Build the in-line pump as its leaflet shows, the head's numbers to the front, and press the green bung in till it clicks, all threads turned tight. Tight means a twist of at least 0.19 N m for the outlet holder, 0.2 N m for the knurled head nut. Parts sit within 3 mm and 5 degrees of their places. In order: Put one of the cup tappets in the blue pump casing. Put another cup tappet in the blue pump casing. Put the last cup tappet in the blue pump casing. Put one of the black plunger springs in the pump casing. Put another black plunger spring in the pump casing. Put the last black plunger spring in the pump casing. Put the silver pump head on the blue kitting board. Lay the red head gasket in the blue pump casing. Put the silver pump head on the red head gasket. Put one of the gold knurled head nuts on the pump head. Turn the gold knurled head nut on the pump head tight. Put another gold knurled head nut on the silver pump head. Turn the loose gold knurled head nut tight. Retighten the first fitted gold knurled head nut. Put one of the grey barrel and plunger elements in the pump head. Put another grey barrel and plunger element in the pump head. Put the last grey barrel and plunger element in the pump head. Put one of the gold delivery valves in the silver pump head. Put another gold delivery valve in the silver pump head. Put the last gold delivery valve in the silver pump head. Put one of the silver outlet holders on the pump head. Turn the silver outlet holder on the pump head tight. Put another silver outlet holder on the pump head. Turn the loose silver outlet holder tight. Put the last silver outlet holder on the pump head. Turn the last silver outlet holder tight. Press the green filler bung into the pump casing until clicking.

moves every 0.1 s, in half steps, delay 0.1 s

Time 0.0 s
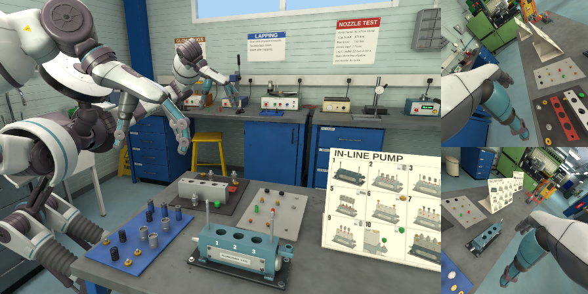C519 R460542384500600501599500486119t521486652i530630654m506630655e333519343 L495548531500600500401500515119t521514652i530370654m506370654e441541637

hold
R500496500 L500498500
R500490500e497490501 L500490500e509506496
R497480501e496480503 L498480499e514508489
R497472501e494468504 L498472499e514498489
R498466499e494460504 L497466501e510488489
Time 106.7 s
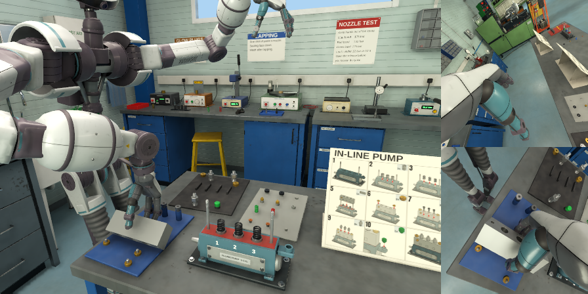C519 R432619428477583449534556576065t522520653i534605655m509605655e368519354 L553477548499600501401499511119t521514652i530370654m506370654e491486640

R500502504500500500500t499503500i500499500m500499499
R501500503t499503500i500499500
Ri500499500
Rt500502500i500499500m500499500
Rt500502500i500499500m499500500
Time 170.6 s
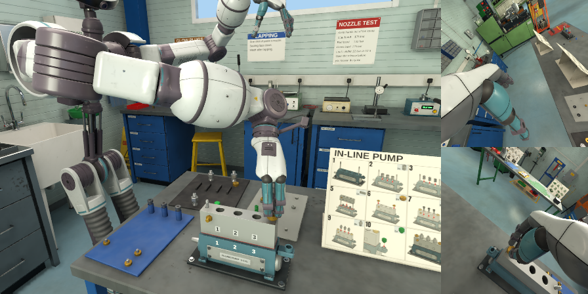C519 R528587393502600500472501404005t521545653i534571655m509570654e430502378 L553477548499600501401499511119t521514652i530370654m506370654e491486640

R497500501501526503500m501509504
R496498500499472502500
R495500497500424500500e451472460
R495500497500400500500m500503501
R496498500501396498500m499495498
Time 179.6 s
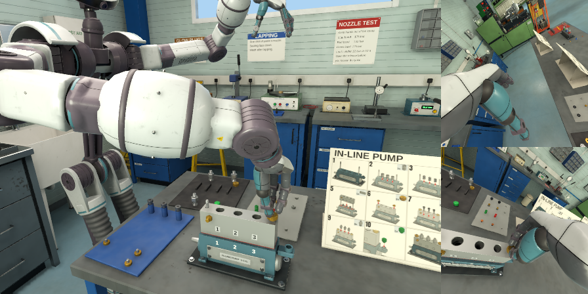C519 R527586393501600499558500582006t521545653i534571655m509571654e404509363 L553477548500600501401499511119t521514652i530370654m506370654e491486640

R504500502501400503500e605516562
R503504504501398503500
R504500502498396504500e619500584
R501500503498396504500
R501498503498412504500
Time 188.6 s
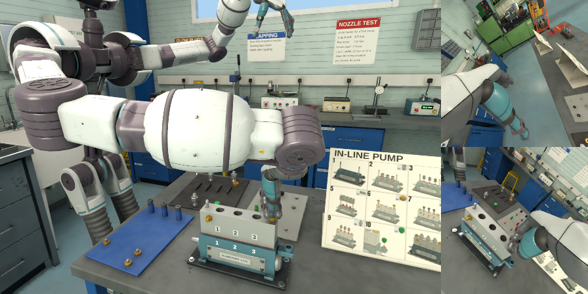C519 R528589390500600500507500600000t522563649i533559651m508554646e421522374 L553477547499600501401499511119t521514652i530370654m506370654e491486640

R504502513i496489495 L503502504
R505502512i497489495m499498500
R504502509t503524485m498498500
R504502509i497490495 L503504504
R503500508t503523485i497492496
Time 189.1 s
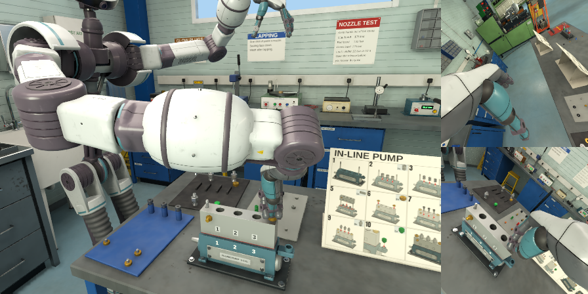C519 R527589390500600500507500600000t521564648i535558651m506552646e421522375 L553477547500600501401499511119t521514652i530370654m506370654e491486640

Rt502522486i497492497m499500501
R503500508i497493498
R503498508t502520487
R502498505t501520487
Ri497494497
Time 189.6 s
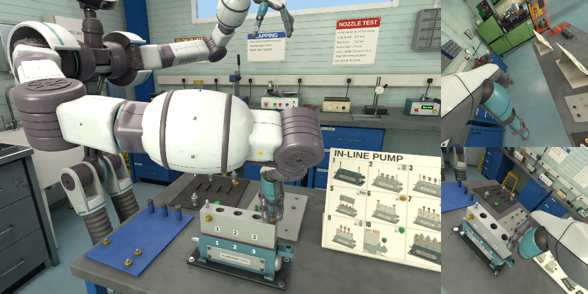C519 R527589389500600500507500600000t521566646i536557652m506553647e421522374 L553477548500600501401499511119t521514652i530370654m506370654e491486640

R504500511500506500500t500514491i498496499m499502502
R506504519500520500500t499508494i500499500m499505503
R508510524503530499500t498501497i500502501m499508504
R509516527503532499500t496496500i501505502m500511506
R511518528503534499500t496501499i501503502m499510506e469506482
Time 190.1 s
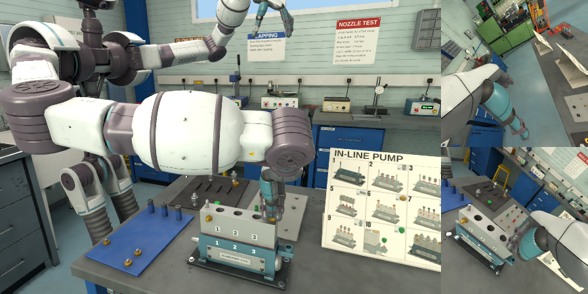C519 R527589390500600500523500597000t522563646i536558653m506552647e417523372 L552477547500600501401500511119t521514652i530370654m506370654e491486640

R509518527500536500500t495495501i502506502m499513507
R508518524502536501500t497506497i500501500m499508505
R509518522503536499500t500519491i498494497m499501501
R509516518501538498500t503526487i498494496m500493496
R509516518503538499500t504527487
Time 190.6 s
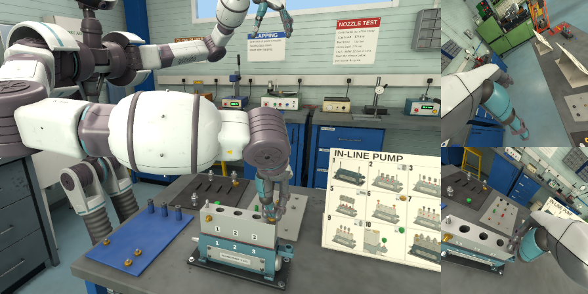C519 R527589391500600499554501584000t519560647i534554651m505557650e407523367 L552477548499600501401499511119t521514652i530370654m506370654e491486640

R510516516503536499500i498497497m501495496
R512516517503536499500t506526487m502494496e477492488
R507502504500502500500i498498499 L510504503
Rm501497498
R508504511502500501500t506518490 L506504505
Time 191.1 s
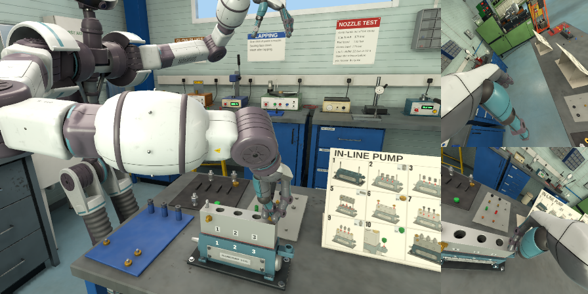C519 R526589390500600499564501576000t519568646i532552649m506552646e402522364 L552477547500600501401499511119t521514652i530370654m506370654e491486640

Rt506519489i498497498m501500500
Rt506519490
R507504513i497495497
R504504513i498494497m499499500
R504504511t503519488m499500500
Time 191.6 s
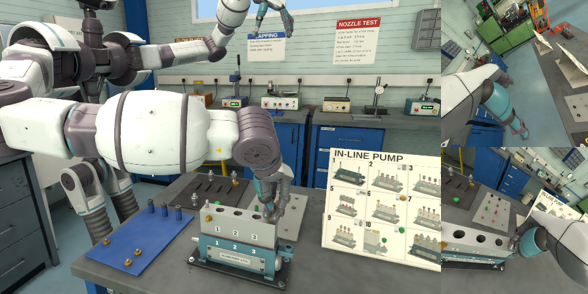C519 R527589389500600499564501576000t521568646i532555650m507552645e402522364 L553477548500600501401499511119t521514652i530370654m506370654e491486640

R504502509i499493498m499500501
R505502507t504517488i499495498
R504502509500502500500t503517489i499496498m499500501
R506504514500510500500t503515491i499497498
R507506517501520498500t502515492
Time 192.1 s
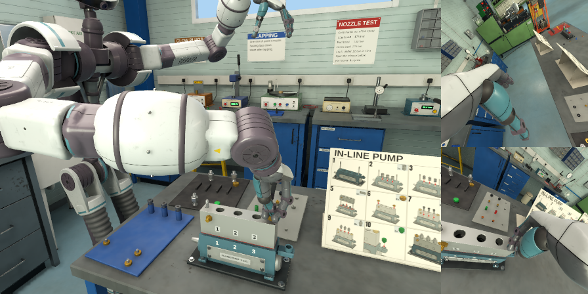C519 R526589389500600499566501575000t520569645i534554650m506552646e401522364 L553477548500600501401499511119t521514652i530370654m506370654e491486640

R510510521501526498500t502517490i499496497m498500501
R511512523503528499500t502517490i500497497
R512516524503528499500
R515518528503526499500t502517490e493494496
R512518529502518501500m497501501
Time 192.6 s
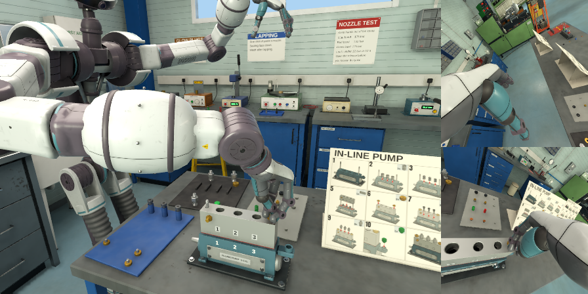C519 R527590390500600500582500557000t518575642i531550646m506553648e397521362 L552477547500600501401499511119t521514652i530370654m506370654e491486640

R506500501500500500500t504509494i502501501m498499499
Rt504510494m499498499
Rt505509495i501501502
Rm500498498
Rt505509495i500500501
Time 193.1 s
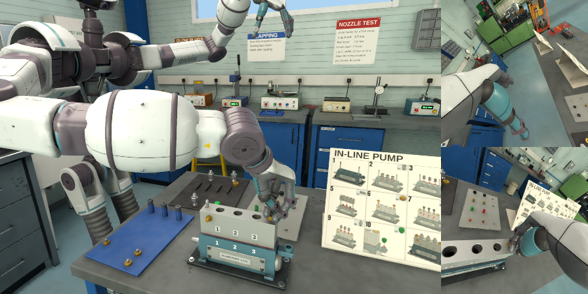C519 R527589390500600499582500558000t519577642i532551647m506554648e397521362 L553477548500600501401500511119t521514652i530370654m506370654e491486640

R504504506500502500500
R505510516500508500500i499499500m501497499
R508514524502512501500
R507516521
Rt506509495i499501501
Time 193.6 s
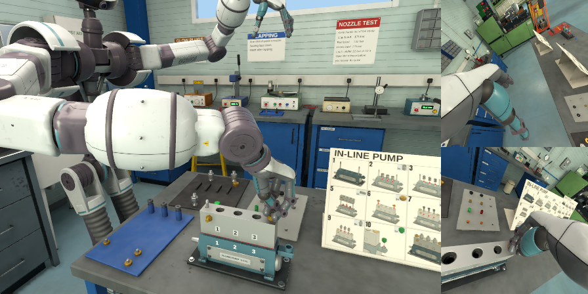C519 R527589392500600500585500553000t519577642i530549646m506554648e396520361 L552477548500600501401500511119t521514652i530370654m506370654e491486640

hold
R506516510500500500500i499500501
hold
R507514508t507508496
R507504508t506498501i501505503m502501500
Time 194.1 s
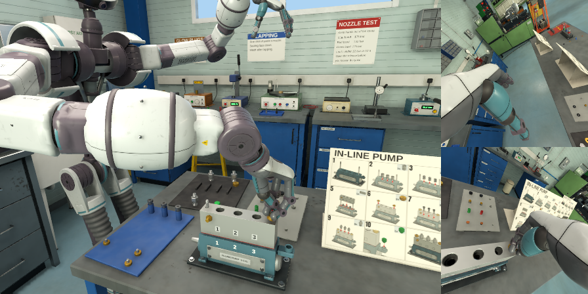C519 R527589392500600500585500553000t518577642i530550646m506554647e396520361 L552477548500600501401499511119t521514652i530370654m506370654e491486640

R507494508t504480508i503515506m502510504
R508484506t501469511i503519507m502516507
R508482506500494500500t500468512i504522508m501517508
R504486502500470500500i503518507e519516512
R498496499500444500500t499467513i503518506m501517509e538532523
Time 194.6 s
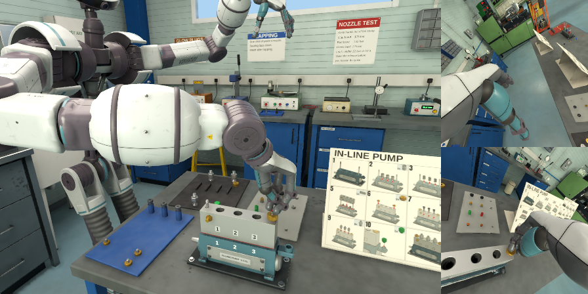C519 R529586394500600500582500557000t521578641i531554648m507555646e397520361 L553477548499600501401499511119t521514652i530370654m506370654e491486640

R498504499502428501500i504517505
R503504499502420501500t498466514i504518505m500518508
R504506502501416503500
R504504502498414504500t497465514i505518505m499518508e597494551 L504504502
R501500503498416504500t497464515m499518508
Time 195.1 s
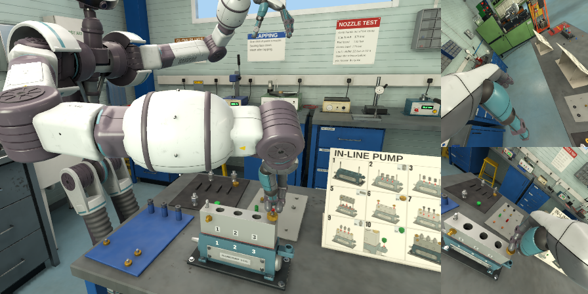C519 R529586393501600500518499598000t521579641i532554646m506556646e417525373 L553477548499600501401499511119t521514652i530370654m506370654e491486640

R499500502498416504500t496464515i506518506e599472561
R500504500498440504500t496466515i506518506m498517507
R503506499498474504500t495462514i506517504m498516506
R498514499i506515504
R498508499t494469506m499511504
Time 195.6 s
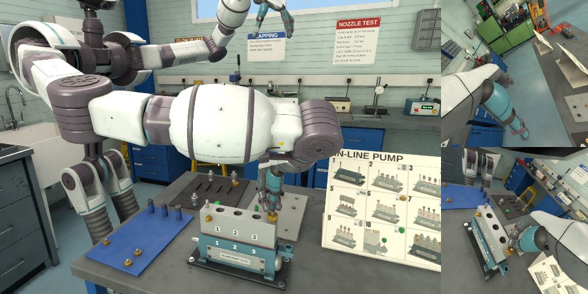C519 R529587394500600501476500597000t521570649i536567649m505565649e431522382 L553478548499600501401499511119t521514652i530370654m506370654e491486640

Rt495471507m499510504
Rt495473507i501502500
Rt496479506i499505500m501507501
R505514487t497487504i498505501m502502500
R503522486t498488504i498505502m503501501
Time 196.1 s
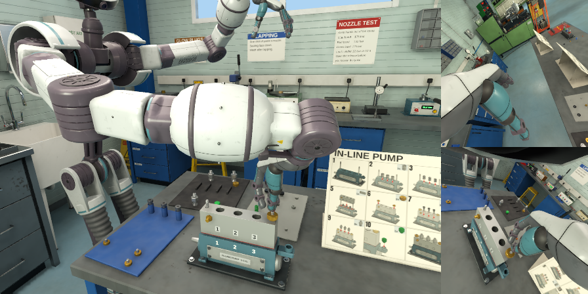C519 R528587395500600500476500597000t521562651i539576651m505579653e431522382 L553477549500600500401500511119t521514652i530370654m506370654e491486640

R502530487t498488504i498504502m502500501
R501534489t498485503i498502501m501499500
R502534492500512500500t498484504i498500501m501497500
R502534492500526500500
R500534491499536502500t498484505m501497500
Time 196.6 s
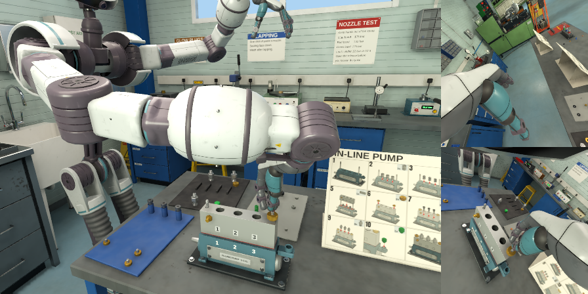C519 R528588394500600501482499598000t522567649i535580654m508578654e431523382 L552478549499600500401499511119t521514652i530370654m506370654e491486640

R500534491499538502500i499498500m500496499e454512468
R500532491498538499500i499497500m500496499e452510467
R500532491498538499500m500496499
R500532491500540500500i500497500m500496499
R500532491500540500500i500496500m500496499
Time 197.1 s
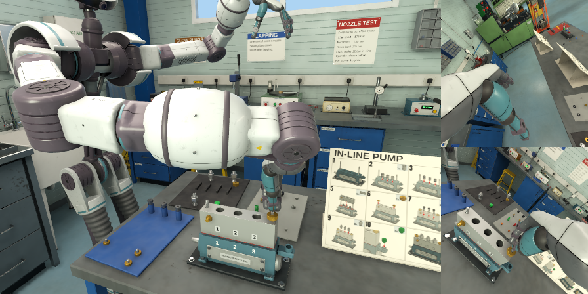C519 R529588395500600500520500598000t522566649i534578654m508576655e418524373 L552478549499600500401499511119t521514652i530370654m506370654e491486640

R498534490500538500500m500496499
R498534490500538500500i499495500m500496499
R498534490500538500500i499495500e454504477
R498534490500538500500i499494499m500496499
R496534489500538500500i499493499m500496499
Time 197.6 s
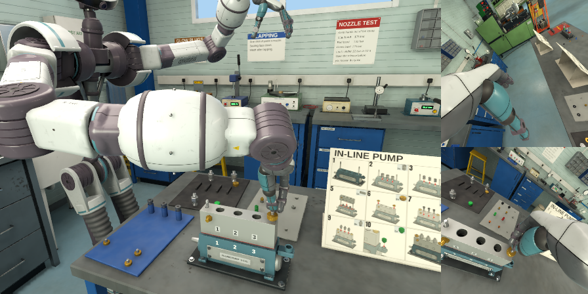C519 R529588395500600501552499586000t522565650i535575655m508574655e408524367 L552478549499600500401499511119t521514652i530370654m506370654e491486640

R496534489500538500500i500493499m500496499
R496534491499538502500i500493499m500496499
R496532491499538502500t498484505i500494500m500497500
R496532491500528500500t497484505
Rt498484504i499494499m499497500
